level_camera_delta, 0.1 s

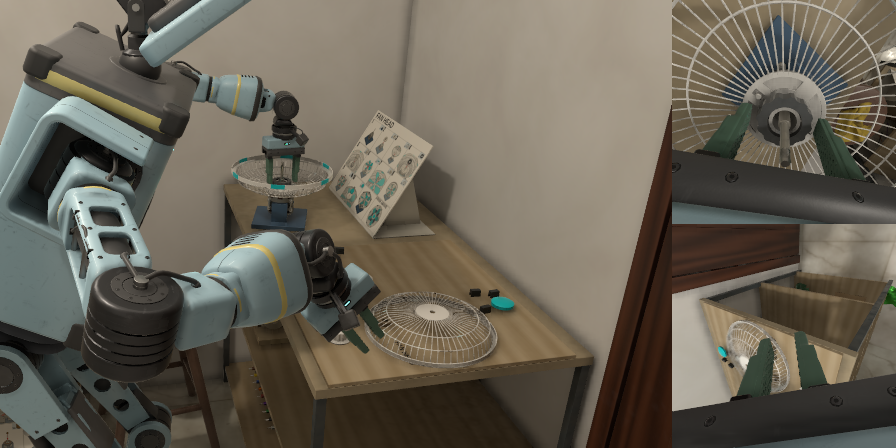R 92 580 964, 53 80 29, -68 60 -42, 23. L -110 624 1871, 0 100 -1, -89 0 -45, 66. Base. Camera 754, 3 37 93, 100 -7 0

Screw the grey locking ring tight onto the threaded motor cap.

R500500500 L500500500500441500500 B500500500
